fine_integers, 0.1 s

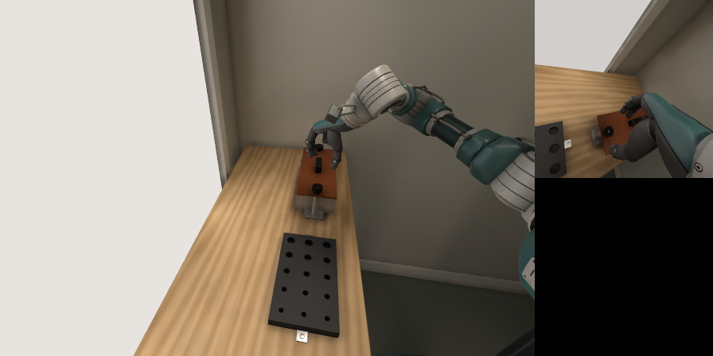R 441 -320 1094, 0 0 -100, 62 -78 0, 60, tips 15 9 124, 24 84 125, 6 84 125, -10 41 65, -22 39 59. Base. Camera 545 248 1439, 6 -81 -59, -100 -6 -1
44128,-32009,109374,29637,10335,-54,6007,1462,920,12443,2368,8417,12538,614,8437,12539,-991,4066,6482,-2170,3940,5909,0,0,0

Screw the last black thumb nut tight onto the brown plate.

44213,-31484,110001,29547,10636,-56,6021,1435,911,12438,2364,8425,12534,542,8409,12524,-991,4063,6578,-2138,3939,5859,0,3,1
